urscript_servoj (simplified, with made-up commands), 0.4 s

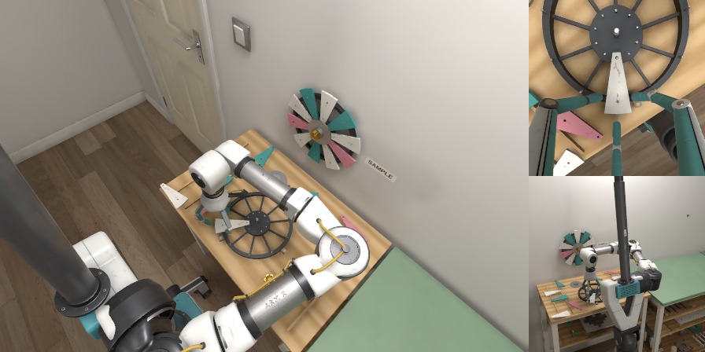R joints 110 20 -87 115 -80 91 75, 387 49 40, -3 1 -100, -94 -34 2, 59, tips 0 -35 200, 31 18 199, -31 18 199. Torso joints 183. Camera 223 -313 867, 40 39 -83, 71 -71 1
servoj([1.9256, 0.3428, -1.5271, 2.0038, -1.4046, 1.5935, 1.3144])
rq_move(170)
set_thumb([0.000, -0.035, 0.200])
set_index([0.031, 0.018, 0.199])
set_middle([-0.031, 0.018, 0.199])
set_torso([0.183])

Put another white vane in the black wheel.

servoj([1.9618, 0.5431, -1.5260, 1.9989, -1.3796, 1.6262, 1.3226])
rq_move(169)
set_thumb([0.000, -0.036, 0.199])
set_index([0.032, 0.018, 0.199])
